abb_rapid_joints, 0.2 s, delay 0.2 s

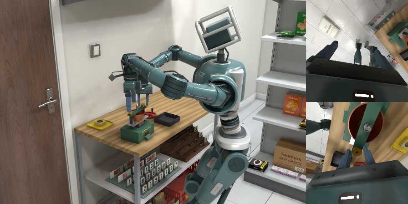R joints 102 46 -108 105 -84 79 -41, 451 -200 187, 0 0 -100, 99 14 0, 37. L joints 121 50 -103 101 112 -97 50, 442 237 354, 0 0 -100, 0 -100 0, 110. Torso joints 415. Base. Camera 181 1635 904, 11 -93 -35, -99 -11 0
T_ROB_R: MoveAbsJ [102.1,45.7,-108.3,105.1,-84.2,78.7,-40.8], vmax, fine, tool0;
T_ROB_R: g_MoveTo 36.7;
T_ROB_L: MoveAbsJ [121.2,49.6,-103.2,100.6,111.5,-97.1,49.9], vmax, fine, tool0;
T_ROB_L: g_MoveTo 110.0;
Set_torso [414.9];
Set_base [0.0,0.0,0.0];

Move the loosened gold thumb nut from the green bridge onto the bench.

T_ROB_R: MoveAbsJ [103.9,45.5,-110.5,105.1,-83.0,77.4,11.3], vmax, fine, tool0;
T_ROB_L: MoveAbsJ [121.3,49.6,-103.1,100.5,111.6,-97.3,49.9], vmax, fine, tool0;
Set_torso [413.5];
